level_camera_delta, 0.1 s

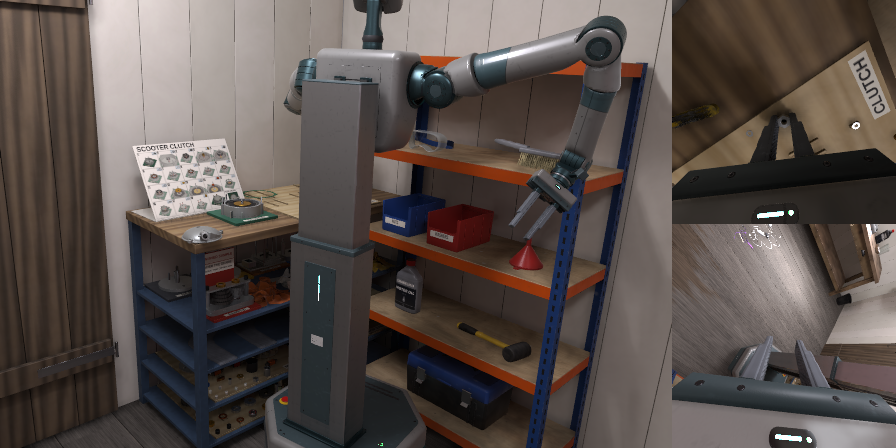R 524 426 1488, -61 70 -35, -78 -60 16, 42. L 81 588 2574, 0 100 0, 30 0 -95, 21. Base. Camera 1470, 1 28 96, 100 -4 0

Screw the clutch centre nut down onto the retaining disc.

R500500500500500500501 L493480493500500500479 B500500500
